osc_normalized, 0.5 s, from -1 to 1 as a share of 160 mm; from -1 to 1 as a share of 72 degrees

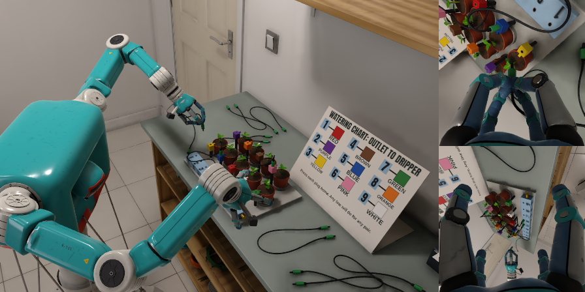R 603 -138 249, 25 60 -76, -96 24 -12, 126, tips 0 -73 123, 72 0 123, 0 72 123, -72 0 123. L 432 353 167, 64 -10 -76, -72 -41 -56, 0, tips 0 5 118, 6 0 118, 0 -9 121, -9 0 121. Base. Camera 604 -938 1003, -6 81 -59, 100 8 0

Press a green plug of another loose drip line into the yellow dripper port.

[0.000, 0.000, 0.000, 0.000, 0.000, 0.000, -1.00, 0.000, 0.000, 0.000, 0.000, 0.000, 0.000, 0.000, 0.000, 0.000, 0.000, 0.000, 0.000, 0.186, -0.086, -0.017, 0.560, -0.022, -0.270, 1.00, 0.000, 0.000, 0.000, 0.000, 0.000, 0.000, 0.000, 0.000, 0.000, 0.000, 0.000, 0.000, 0.000, 0.000, 0.000]
